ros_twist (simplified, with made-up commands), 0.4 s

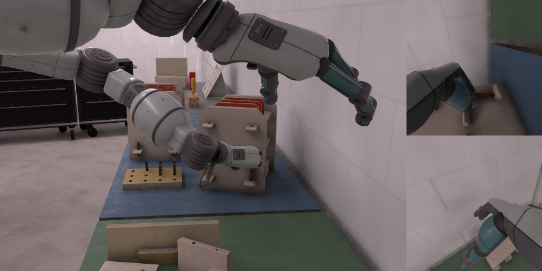R 901 -435 455, 48 51 -72, 73 -69 0, 119, tips 21 -14 152, 34 129 154, 9 130 155. L 942 272 114, 28 86 -43, -96 23 -16, 0, tips 20 -48 152, 25 -65 155, 9 -54 87. Base. Camera 705 -1005 565, 7 96 -26, 100 -7 -1

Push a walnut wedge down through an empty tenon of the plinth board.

right_twist: {linear: {x: 0.000, y: 0.000, z: 0.000}, angular: {x: 0.00, y: 0.00, z: 0.00}}
right_gripper: {position: 0.119}
right_thumb: {thumb_x: 0.000, thumb_y: 0.000, thumb_z: 0.000}
right_index: {index_x: 0.000, index_y: 0.000, index_z: 0.000}
right_middle: {middle_x: 0.000, middle_y: 0.000, middle_z: 0.000}
left_twist: {linear: {x: 0.000, y: 0.000, z: 0.000}, angular: {x: 0.00, y: 0.00, z: 0.00}}
left_gripper: {position: 0.000}
left_thumb: {thumb_x: 0.000, thumb_y: -0.003, thumb_z: -0.001}
left_index: {index_x: 0.002, index_y: 0.006, index_z: -0.001}
left_middle: {middle_x: 0.000, middle_y: 0.000, middle_z: -0.003}
cmd_vel: {linear: {x: 0.000, y: 0.000}, angular: {z: 0.000}}
